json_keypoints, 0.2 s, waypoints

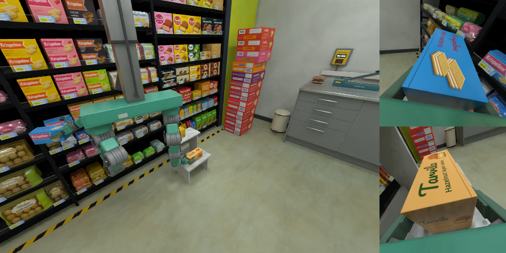R 218 -524 300, 21 -92 -34, -98 -22 0, 104. L 284 513 957, 33 88 -34, 94 -35 0, 83. Base. Camera -983 186 1484, 75 -45 -48, -52 -85 -3
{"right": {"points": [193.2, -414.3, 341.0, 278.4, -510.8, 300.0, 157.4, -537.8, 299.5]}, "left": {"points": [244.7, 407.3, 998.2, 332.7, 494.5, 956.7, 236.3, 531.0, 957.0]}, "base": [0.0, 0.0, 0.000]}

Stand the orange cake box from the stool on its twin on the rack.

{"right": {"points": [197.4, -428.9, 340.8, 269.1, -529.0, 300.1, 173.3, -549.4, 299.4]}, "left": {"points": [244.9, 406.7, 997.6, 330.3, 495.6, 957.3, 237.4, 529.8, 957.2]}, "base": [0.4, -0.4, -0.001]}
